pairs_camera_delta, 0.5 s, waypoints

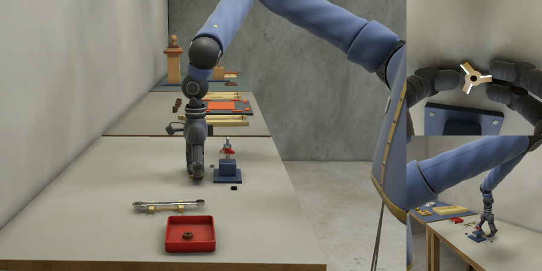R -20 119 1379, 1 97 24, -7 -24 97, 30, tips 0 -27 159, 15 26 160, -15 25 160. Base. Camera 440, -1 -97 -23

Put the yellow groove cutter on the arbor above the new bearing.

position x=-1 y=+2 z=-1 rotation rx=-0.2 ry=-0.2 rz=-0.1 grip=-14 thumb thumb_x=+0 thumb_y=+5 thumb_z=+0 index index_x=+0 index_y=-8 index_z=+0 middle middle_x=+0 middle_y=-8 middle_z=+0 | base forward=+0 left=+0 turn_left=+0.0
